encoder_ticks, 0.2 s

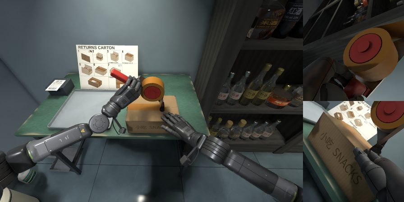R joints 29 44 -53 120 17 -43 34, 446 -78 810, 32 22 -92, 75 54 38, 31, tips 55 104 75, 27 145 95, 4 155 100, -18 146 96, -40 122 87. L joints 46 47 -63 110 -74 -27 65, 573 112 1011, 100 -3 -1, 2 85 -52, 16, tips 18 -34 124, 20 -67 126, 5 -61 125, -12 -55 120, -28 -59 109. Torso joints 270. Base. Head 3 41. Camera 103 6 1364, 72 4 -69, 6 -100 0
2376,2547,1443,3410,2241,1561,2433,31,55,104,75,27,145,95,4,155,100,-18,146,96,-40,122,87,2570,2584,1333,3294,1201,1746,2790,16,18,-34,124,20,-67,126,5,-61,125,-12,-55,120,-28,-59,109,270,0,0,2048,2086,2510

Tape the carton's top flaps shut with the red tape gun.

2392,2543,1422,3395,2276,1531,2420,16,55,104,74,29,134,106,6,144,111,-16,136,106,-39,119,89,2605,2549,1296,3290,1280,1731,2693,1,11,-71,103,20,-39,114,5,-50,121,-12,-53,119,-28,-58,109,269,0,0,2048,2087,2510
